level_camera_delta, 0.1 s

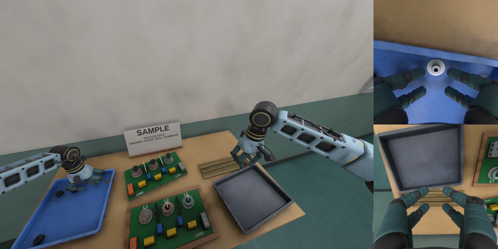R 231 416 324, 0 100 0, -96 0 -28, 24, tips 19 -20 131, 19 20 131, -19 20 131, -19 -21 131. L -463 589 317, 0 100 0, 92 0 38, 31, tips 19 24 109, 19 -24 109, -19 -24 109, -19 23 109. Base. Camera 592, 0 58 81, 100 0 0

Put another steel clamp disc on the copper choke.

R500500500t500500500i500500500m500499500r500500500 L500508500500500500499t500500500i500500500m500501500r500500500 B500500500
